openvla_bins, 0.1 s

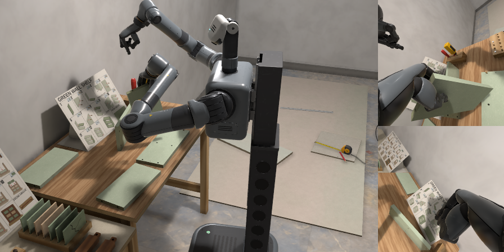R -288 -359 1992, 2 87 49, -100 5 -5, 0, tips 24 44 81, 24 48 124, 6 44 75, -13 40 67. L -192 -155 1922, -19 85 50, 38 53 -76, 11, tips 18 -32 123, 25 -60 124, 6 -59 125, -14 -58 120. Base. Camera 1092, -1 -88 -48

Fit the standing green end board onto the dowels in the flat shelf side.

128 128 128 128 128 128 0 128 128 128 128 128 128 128 128 128 128 128 128 138 122 137 126 137 140 0 128 128 128 128 128 128 128 129 127 128 128 128 128 128 128
